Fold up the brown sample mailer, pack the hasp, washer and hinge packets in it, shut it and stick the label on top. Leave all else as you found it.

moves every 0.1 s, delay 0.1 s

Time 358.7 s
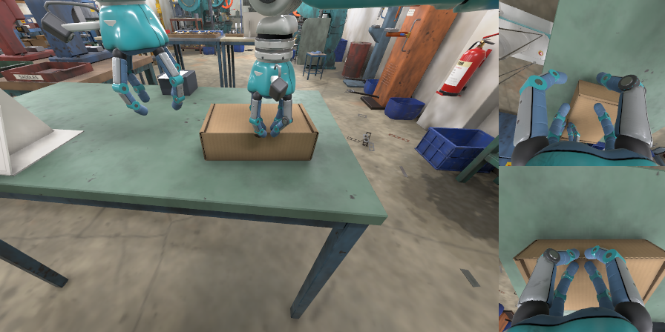C540 R511547332500600501429499570016t500486623i515500623m500515623r484500623e572490294 L462531328501600500413501548060t500537623i537500623m500463623r463500623e411443289 E500540

L499499499
hold
R500502497m500500499
R500496497m500500499r502500500
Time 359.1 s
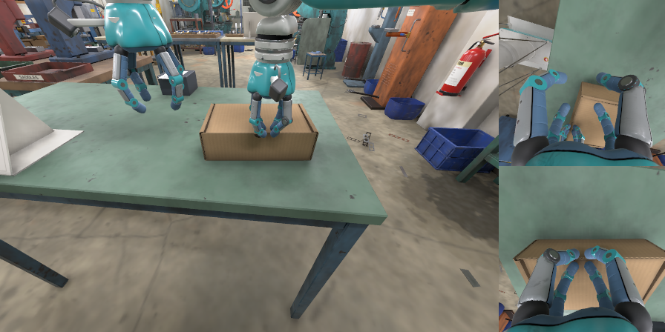C540 R511547332500600501429499571016t500486623i515500623m500515623r484500623e572490294 L462531328500600499413500550060t500537623i537500623m500463623r463500623e411443289 E500540

R500488497m500499500
R500482499m500500501
R501481500t500495500i504500500m500505501r496500500
R504483500500497500500t500488500i512500500m500512500r488500500
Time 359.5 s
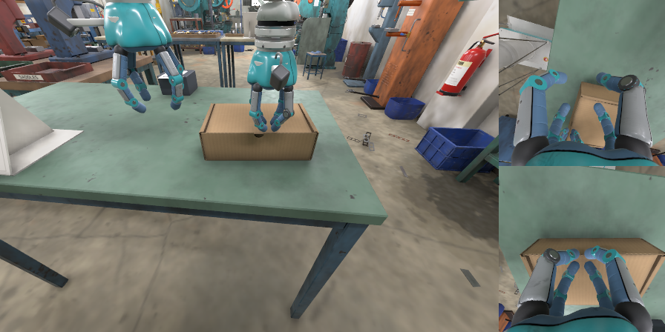C540 R511542332500600500429500570017t500485623i515500623m500515623r485500623e573487294 L462531328500600500413500550060t500537623i537500623m500463623r463500623e411443289 E500540

R509485500500494500500
R518487500500490500500
R526487500500485500500
R534488500499479500500
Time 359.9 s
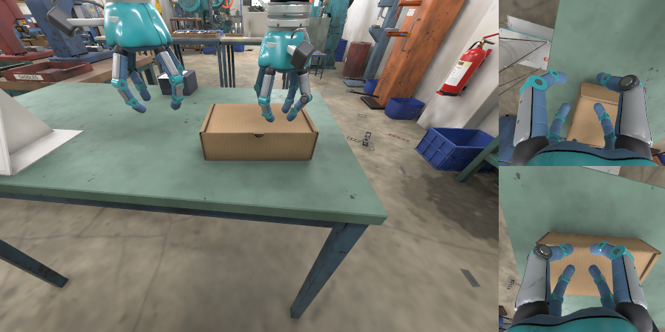C540 R518536332500600501419500559038t500474623i526500623m500526623r474500623e580485295 L462531328500600500413500550060t500537623i537500623m500463623r463500623e411443289 E500540

R542488500499474500500
R550489500500468500500
R557490500500463500500e548488487
R564491501500458500500
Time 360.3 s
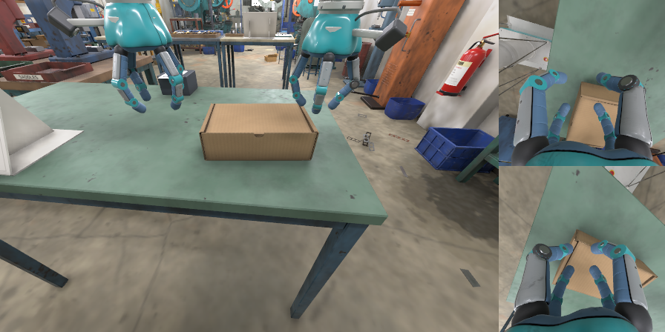C540 R539532332500600500401500516039t500474623i527500623m500526623r474500623e598481291 L462531328500600500413500550060t500537623i537500623m500463623r463500623e411443289 E500540

R568492501499455500500
R573493501499453499500
R572494500500455500500
R548496499500470500500
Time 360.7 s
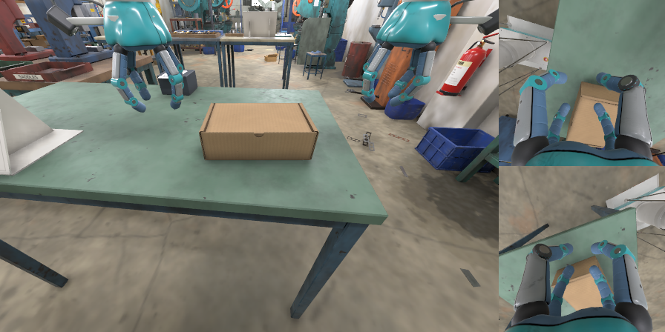C540 R569529333500600500413500451039t500474623i527500623m500526623r474500623e618476280 L462531328500600500413500550060t500537623i537500623m500463623r463500623e411443289 E500540

R518498499500488500500
R501498500500497499500
hold
hold
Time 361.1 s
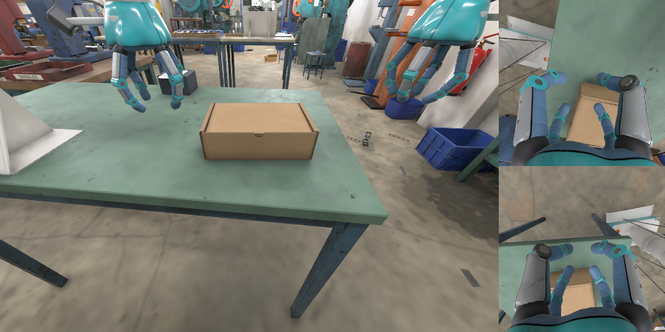C540 R574529333500600500419500442039t500474623i527500623m500526623r474500623e621476278 L462531328500600500413500550060t500537623i537500623m500463623r463500623e411443289 E500540

B501500494
B502500483
B503500468
L502498499 B504499456
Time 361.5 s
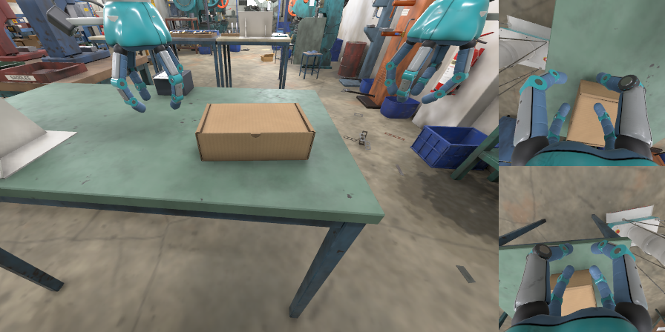C540 R574529333500600500418500442039t500474623i527500623m500526623r474500623e621476278 L462531328500600500413500550060t500537623i537500623m500463623r463500623e412443289 E500540

R502499499 B506497447
B507495439
L501500501 B508493433
R501499499 B509491432
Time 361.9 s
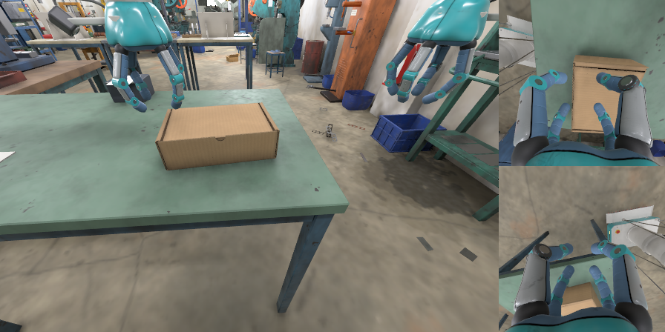C540 R574529333500600500418500442039t500474623i527500623m500526623r474500623e621476278 L463531328500600500413500550060t500537623i537500623m500463623r463500623e412443289 E500540

B509488435
B508485441
B508483442
B509480446
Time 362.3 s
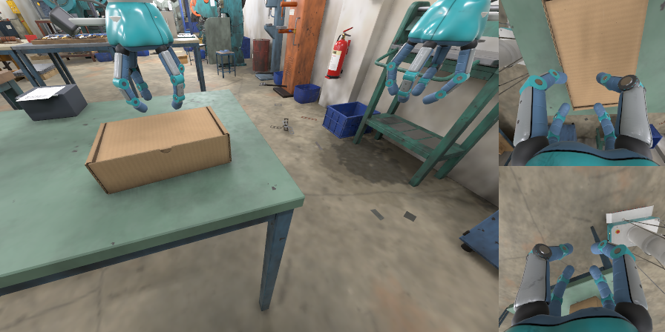C540 R574529333500600500418500442039t500474623i527500623m500526623r474500623e621476278 L463531329500600500413500550060t500537623i537500623m500463623r463500623e412443289 E500540

B509477454
B508475466
B508473477
R498498499 L499498498 B507472485
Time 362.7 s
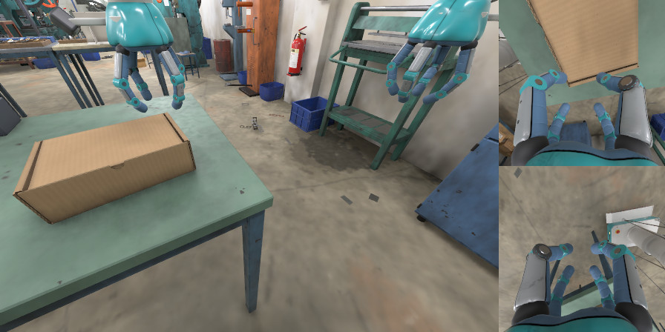C540 R574529333500600500419500442039t500474623i527500623m500526623r474500623e621476278 L463531329500600499413500550060t500537623i537500623m500463623r463500623e412443289 E500540

B505471500
R499498500 L499498499
L498498498
hold
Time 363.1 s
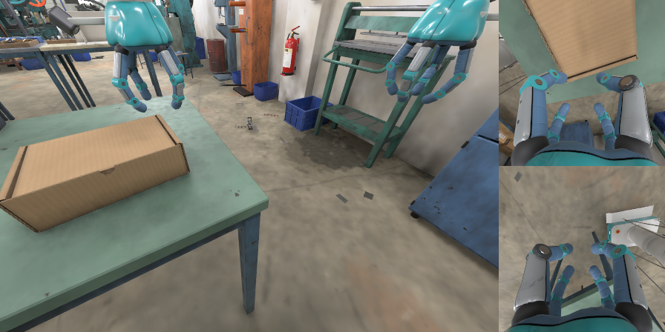C540 R574529333500600500418500442039t500474623i527500623m500526623r474500623e621476278 L463531328500600500413500550060t500537623i537500623m500463623r463500623e412443289 E500540

hold
hold
hold
hold
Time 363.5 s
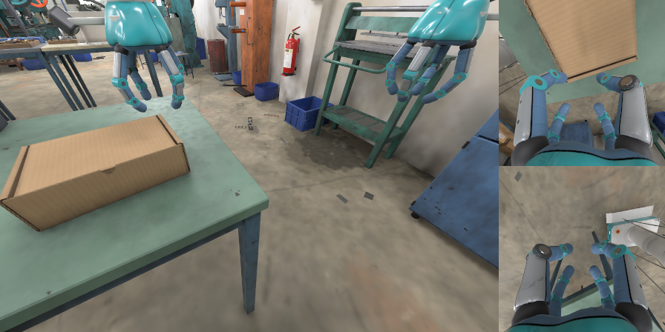C540 R574529333500600500418500442039t500474623i527500623m500526623r474500623e621476278 L463531328500600500413500550060t500537623i537500623m500463623r463500623e412443289 E500540

hold
L465495485507498503500t500495500i495500500m500505500r505500500 B500500500
L430492471513496505500e448469466
L419490464516495505500t500495500r505500500
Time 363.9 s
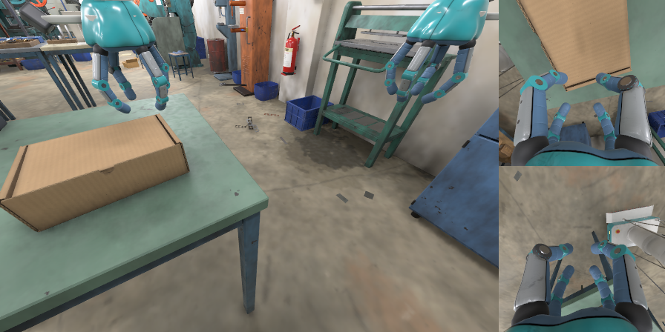C540 R574529333500600500418500442039t500474623i527500623m500526623r474500623e621476278 L448529323496599509412492547054t500533623i534500623m500466623r466500623e400436281 E500540

L422492469515495506500t500495500i496500500m500505500r505500500e438490453
R500500502 L428495477513496506500t500496500i496500500m500505500r505500500e437508450
R499500501 L430495480513496506500t500499500i499500500m500501500r502500500e441517445
L432494482513496506500t500493498i489500497m500511497r511500497e449521442
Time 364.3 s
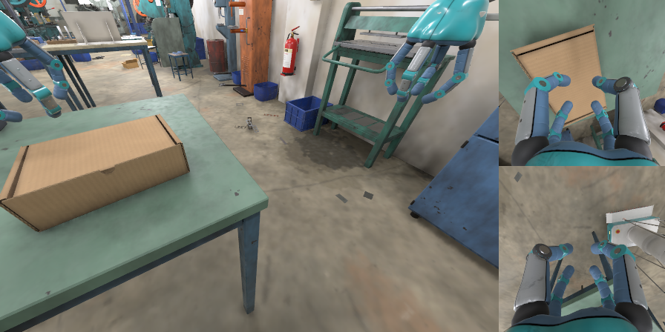C540 R574529333500600500418500442039t500474623i527500623m500526623r474500623e621476278 L415527313487595530411476537044t500529623i530500623m500471623r471500623e374437259 E500540

L435494486513496506500t500499500i498500500m500501500r501500500
L439495492512496505500t500495499i493500498m500507498r508500498
R501499500 L442496496511496505500t500502501i503500501m500497501r497500501
R501499499 L443497498510497505500t500502501i502500501r497500501
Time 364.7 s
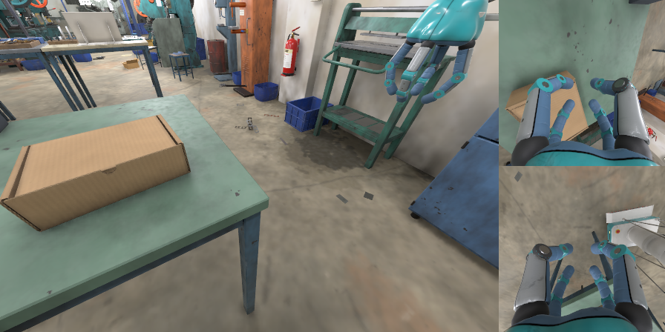C540 R574529333500600500418500442039t500474623i527500623m500526623r474500623e621476278 L388525310478586545411463526036t500525622i525500622m500476622r476500622e360444235 E500540

L445497500509497504500
L448497503508497504500m500498501
L451497506508498504500
L454498509507498503500
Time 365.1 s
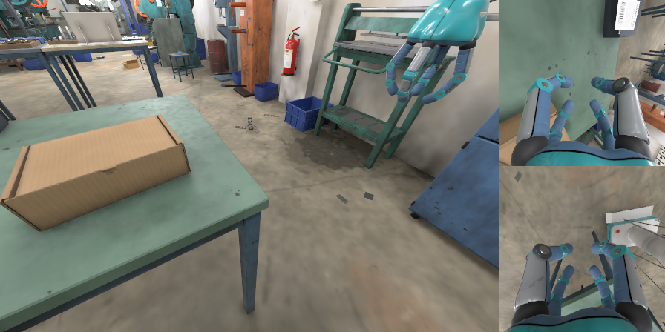C540 R574529333500600500418500442039t500474623i527500623m500526623r474500623e621476278 L365524311471578555412455518042t500527623i527500623m500472623r473500623e357448222 E500540

L455498511506498502500
L457498514505498502500
L458498516504498502500
L460498518504499502500
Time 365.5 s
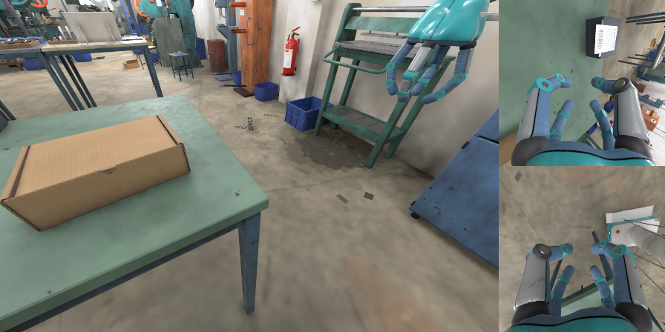C540 R574529333500600500418500442039t500474623i527500623m500526623r474500623e621476278 L346524318467573560413452512042t500528623i527500623m500472623r472500623e357448223 E500540

L462499520503499502500
L464499521502499501500
L466501524
L470515531
